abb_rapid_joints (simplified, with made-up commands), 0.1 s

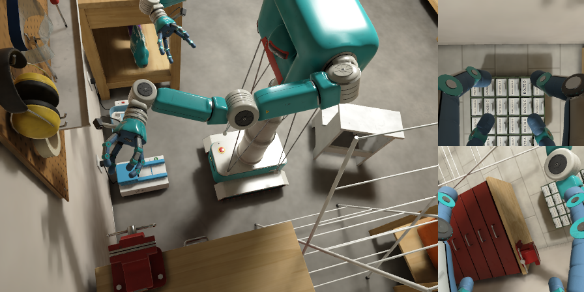R joints 46 32 -31 74 127 -83 -7, 461 -84 1162, -33 92 -20, 87 38 32, 126, tips 0 -73 123, 72 0 123, 0 72 123, -72 0 123. L joints 72 13 -7 38 117 82 -62, 706 413 1331, 39 92 -2, 64 -28 -71, 56, tips 0 35 123, 35 0 123, 0 -35 123, -35 0 123. Torso joints 618. Camera 643 741 2096, -22 -40 -89, -96 25 13
T_ROB_R: MoveAbsJ [45.5,32.4,-31.5,74.0,126.6,-82.5,-7.3], v10, fine, tool0;
T_ROB_R: g_MoveTo 126.1;
T_ROB_R: Set_thumb [0.0,-72.5,123.2];
T_ROB_R: Set_index [72.4,0.0,123.3];
T_ROB_R: Set_middle [0.0,72.4,123.3];
T_ROB_R: Set_ring [-72.4,0.0,123.3];
T_ROB_L: MoveAbsJ [72.2,13.0,-6.9,38.1,116.8,81.8,-62.4], v10, fine, tool0;
T_ROB_L: g_MoveTo 55.8;
T_ROB_L: Set_thumb [0.0,34.7,123.4];
T_ROB_L: Set_index [34.5,0.0,123.3];
T_ROB_L: Set_middle [0.0,-34.5,123.3];
T_ROB_L: Set_ring [-34.6,0.0,123.3];
Set_torso [618.4];

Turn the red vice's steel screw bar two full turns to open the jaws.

T_ROB_R: MoveAbsJ [45.2,31.8,-30.1,74.2,125.4,-83.2,-6.5], v60, fine, tool0;
T_ROB_L: MoveAbsJ [72.8,13.0,-7.0,37.5,117.0,81.7,-62.4], v30, fine, tool0;
T_ROB_L: g_MoveTo 56.2;
T_ROB_L: Set_thumb [0.0,34.9,123.5];
T_ROB_L: Set_index [34.6,0.0,123.7];
T_ROB_L: Set_middle [0.0,-34.6,123.7];
T_ROB_L: Set_ring [-34.6,0.0,123.7];
Set_torso [610.9];
